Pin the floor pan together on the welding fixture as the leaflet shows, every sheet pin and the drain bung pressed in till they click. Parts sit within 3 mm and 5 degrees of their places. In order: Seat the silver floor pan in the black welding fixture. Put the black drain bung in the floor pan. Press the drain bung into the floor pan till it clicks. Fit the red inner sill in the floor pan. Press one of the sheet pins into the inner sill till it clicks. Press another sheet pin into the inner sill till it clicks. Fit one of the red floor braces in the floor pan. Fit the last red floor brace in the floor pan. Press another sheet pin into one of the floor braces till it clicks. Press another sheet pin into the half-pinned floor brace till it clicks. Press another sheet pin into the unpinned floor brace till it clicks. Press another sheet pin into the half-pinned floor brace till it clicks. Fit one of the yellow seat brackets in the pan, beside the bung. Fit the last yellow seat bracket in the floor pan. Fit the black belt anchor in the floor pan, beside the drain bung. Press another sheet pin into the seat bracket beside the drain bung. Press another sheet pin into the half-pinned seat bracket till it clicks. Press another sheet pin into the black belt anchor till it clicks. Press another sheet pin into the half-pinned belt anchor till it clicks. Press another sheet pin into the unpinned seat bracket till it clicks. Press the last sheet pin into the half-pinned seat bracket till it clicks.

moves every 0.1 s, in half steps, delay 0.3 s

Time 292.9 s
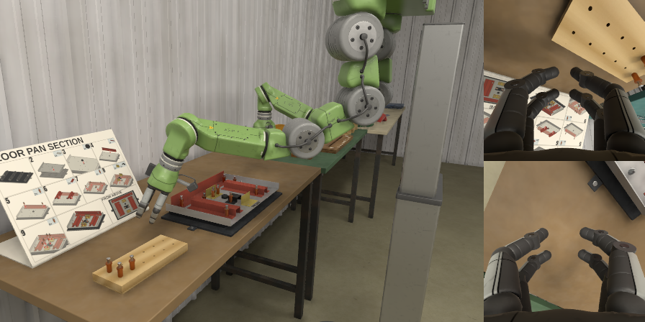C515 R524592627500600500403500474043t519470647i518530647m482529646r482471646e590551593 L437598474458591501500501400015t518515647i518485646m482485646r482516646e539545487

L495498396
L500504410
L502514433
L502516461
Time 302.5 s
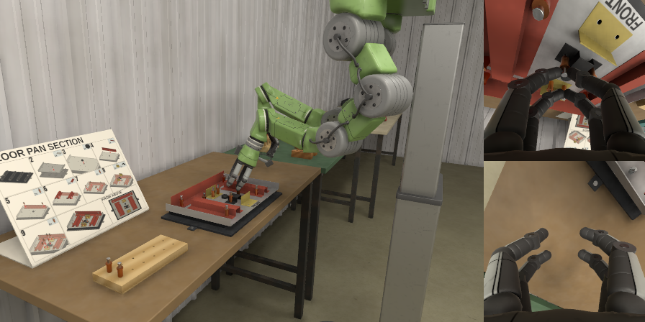C515 R524592628500600500403500474043t519470647i518530647m482529646r482471646e590551593 L495603557458591500504502400005t518510646i518489646m482494646r482506646e567547495

L503512499r500490496
L503514497m500509496
L503516495t500493497i500511496m500511495r500489495
L503520493t500492497i500513495m500513494r500487494
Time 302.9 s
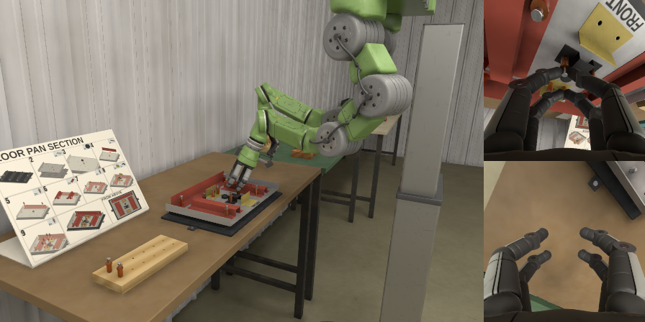C515 R524592628500600500403500474043t519470647i518530647m482529646r482471646e590551593 L495604557458591500504502400004t518510646i518490646m482494646r482506646e567547495

L503520495t500490495i500515493m500515492r500485492
Lt500489495i500517492m500517491r500483491
Lt500487494i500519491m500519490r500481490
Lt501486493i500521490m500521488r500479488
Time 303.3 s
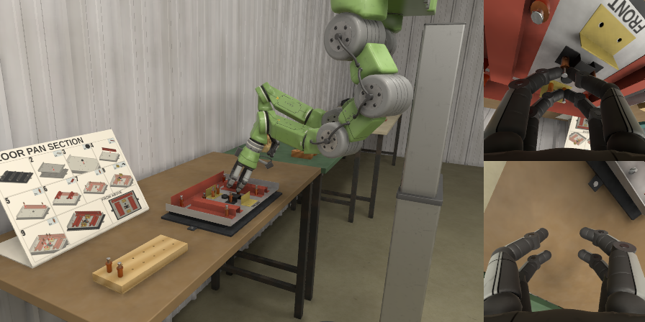C515 R525592628500600500403500474043t519470647i518530647m482529646r482471646e590550593 L495604557458591501504502400003t518509646i518490646m482494646r482505646e567548495

hold
L503510495
L502500496m500521489
L502496496
L501492498
hold
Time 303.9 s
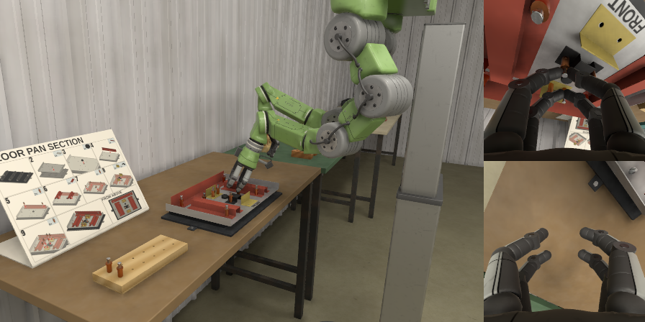C515 R524592628500600500403500474043t519470647i518530647m482529646r482471646e590551593 L495604557458591500504502400002t519509645i518491645m482495645r482505646e567548495

hold
L503496497t499489495i500516493m500516492r500484492
L503498499t500496499i500506498m500506498r500494498
Lt500501500i500499500m500499500r500501500
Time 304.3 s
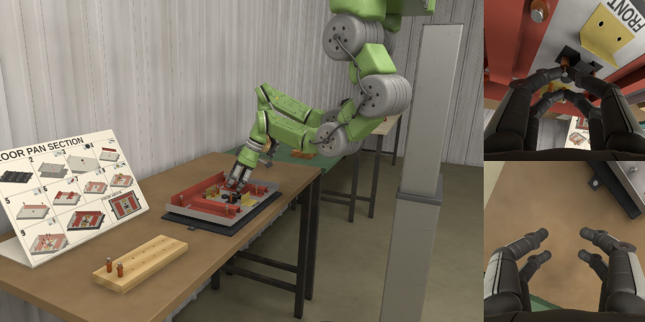C515 R524592628500600500403500474043t519470647i518530647m482529646r482471646e590551593 L495604557458591500504502400002t519509645i518491645m482495646r482505646e567548495

Lt500501500m500499500r500501500
Lt500502499i500498499m500498499r500502499
Lt500502499i500498499m500498499r500502499
Lt500502500
Lt500502500i500498500m500498500r500502500
Lt500502501i500498501m500494501r500507501
Lt500502501i500498501m500494501
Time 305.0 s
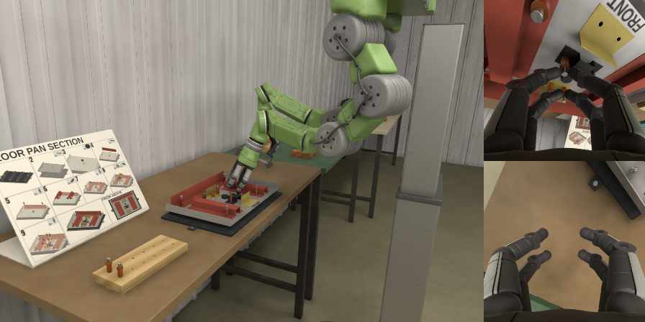C515 R524592628500600500403500474043t519470647i518530647m482529646r482471646e590550593 L495604557458591500504502400009t519513646i518487645m482491645r482508645e567547495

Lt500502501i500498501m500495501
Lr500503500
hold
Lm500499500r500501500
L501494498
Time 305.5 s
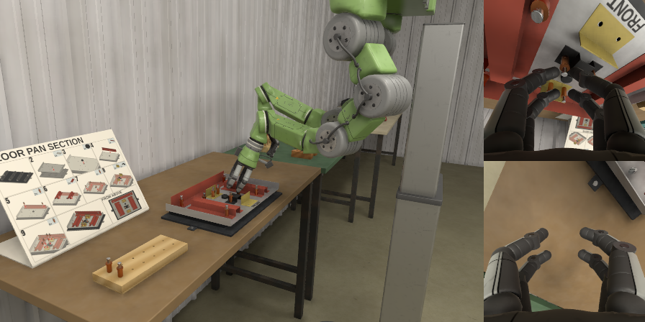C515 R524592628500600500403500474043t519470647i518530647m482529646r482471646e590550593 L495604557458591500504502400014t519515647i518485646m482485646r482515646e567547495

L498474495
L492452488
L471452467
L447464443
L433480427
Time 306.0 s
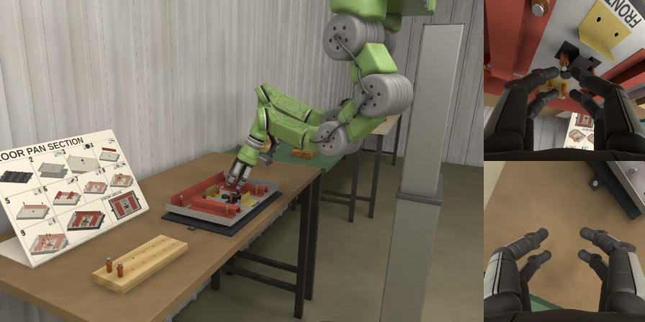C515 R524592628500600500403500474043t519470647i518530647m482529646r482471646e590551593 L494600557458591500504502400015t519515647i518485646m482484646r482516646e567547495

L431494422
L429500421499502502500
L431500420
L433498416
